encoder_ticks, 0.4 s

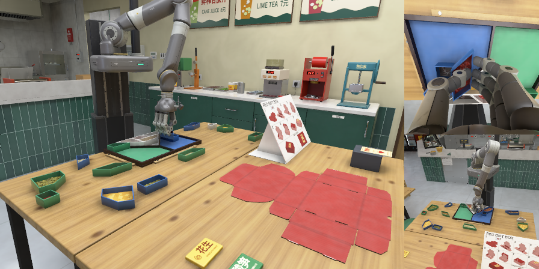R joints -56 58 -20 136 121 20 -17, 325 156 86, 2 -5 -100, 34 -94 6, 0, tips 0 -11 175, 30 10 178, 0 10 178, -30 9 178. Torso joints 977. Base. Camera 1491 -422 448, -79 55 -28, 56 83 2
1409,2705,1816,3590,3421,2279,1852,0,0,-11,175,30,10,178,0,10,178,-30,9,178,977,0,0,2048

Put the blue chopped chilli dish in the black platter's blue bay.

1410,2708,1814,3587,3417,2281,1848,0,0,4,168,30,2,174,0,3,174,-30,0,174,977,0,0,2048
